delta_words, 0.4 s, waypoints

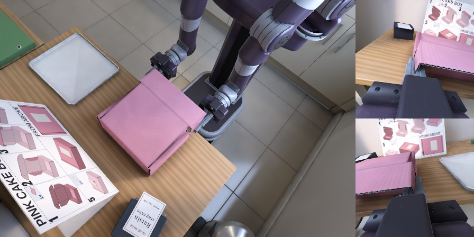R -42 716 455, -68 13 -72, -73 -2 68, 7. L 141 720 287, -67 12 -73, -74 -2 68, 6. Base. Camera 782, 10 91 40, 99 -11 0

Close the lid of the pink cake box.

R right 2 near 1 tipnear 1 tipright 1 close 6 L left 3 away 2 tipaway 2 tipleft 2 close 6 B500500499
